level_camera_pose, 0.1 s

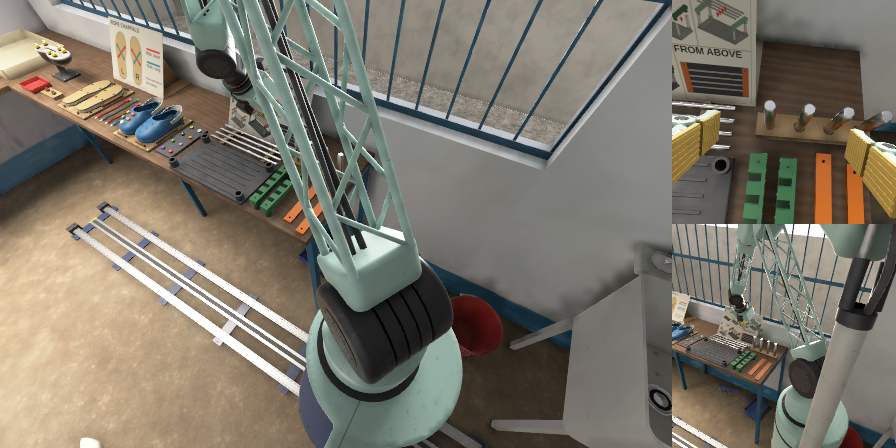R -171 582 829, 29 86 42, 83 0 -56, 136. Base. Camera 843, 0 81 58, 100 0 0
R457646457529586542583500444136 B500500500

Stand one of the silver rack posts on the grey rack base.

R457655464531584544581500442096
